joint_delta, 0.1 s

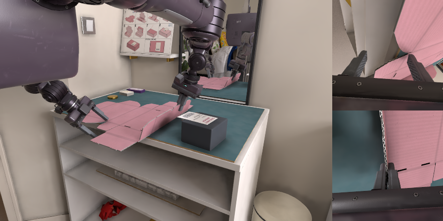R joints 78 11 -88 40 -73 10 -64, 620 -58 61, -3 32 -95, -4 95 32, 3. L joints -5 70 -47 125 -6 -26 1, 382 166 3, 54 -40 -74, 84 16 52, 78. Torso joints 743. Base. Camera -143 -492 343, 79 52 -32, 55 -83 1

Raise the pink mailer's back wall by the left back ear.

R499504501509505492505497 L500500499501499498498503 B500500500
